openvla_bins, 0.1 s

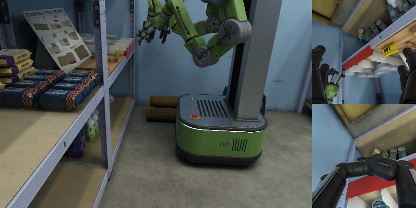R -62 -412 1720, -20 85 48, -53 32 -79, 0, tips 18 27 96, 18 -3 120, -18 55 147, -18 -55 147. L -26 -357 1375, -45 53 72, -82 7 -57, 126, tips 18 74 147, 18 -74 147, -18 -74 147, -18 74 147. Base. Camera 817, 3 -92 -39

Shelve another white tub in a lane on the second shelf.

135 147 139 116 151 135 0 128 128 128 128 128 128 128 128 128 128 128 128 128 128 128 128 128 128 255 128 128 128 128 128 128 128 128 128 128 128 128 128 128 128
